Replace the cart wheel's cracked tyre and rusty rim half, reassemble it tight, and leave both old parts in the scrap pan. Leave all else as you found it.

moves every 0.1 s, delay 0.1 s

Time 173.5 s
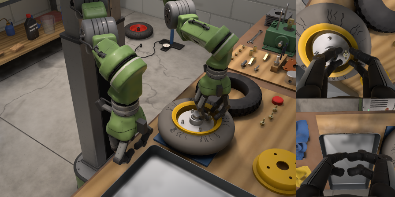C538 R484648382500600501559499581000t500500647i518511608m482511608r482489608e463602454 L547666442500600500599500514013t519514646i518485647m482485647r482515647e525613516

Lt500501500
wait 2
Lt500496501i500505500m500505500r500495500
Lt500489496i500518492m500517493r500483493
Lt500477488i500534480m500533481r500467481
Lt500471481i500541470m500540471r500460471
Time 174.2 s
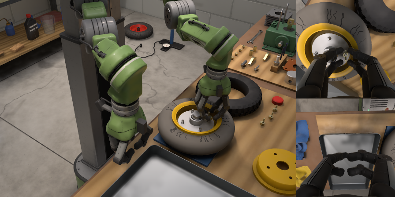C538 R484648382500600501559499581000t500500647i518511608m482511608r482489608e463602454 L547666442500600500599500514004t519510646i518490646m482490646r482510646e525613516

L500499501500496500500t500480488i500529481m500531480r500468479
L500500501500488500500t499485492i500524486m500525485r500475485
L500501502500482500500t499484491i500525485m500526484r500474484
L500501502500479500500t499484491i500525485m500526484
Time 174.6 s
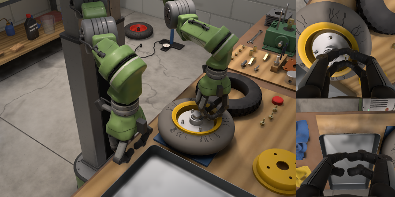C538 R484648382500600500559499581000t500500647i518511608m482511608r482489608e463602454 L547666442500600500598500521000t519505643i518497642m482495643r482504643e525612516

L500501502500479500500t499485492i500524486m500524486r500476486
L500501502500479500500t499506503i500494504m500494503r500506504
L501501502500483500500t499498499i500504499m500506498r500496499
Lt500490495i500513493m500517492r500486493
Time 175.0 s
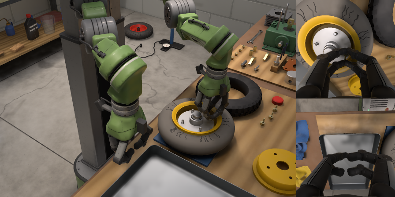C538 R484648382500600500559499581000t500500647i518511608m482511608r482489608e463602454 L547665442500600500588500547000t519508645i518496644m482493645r482504644e525612516

Lt500487494i500518490m500520490r500482490
Lt500489495i500513493m500518492r500486493
Lt500491496i500511495m500516493r500489494
Lt500492497i500509496m500514494r500491495
Lt499493497i500508496m500513495r500492496
Lt499494498i500506497m500511496r500494497
L500500502t499499499i500500499m500504498r500501499
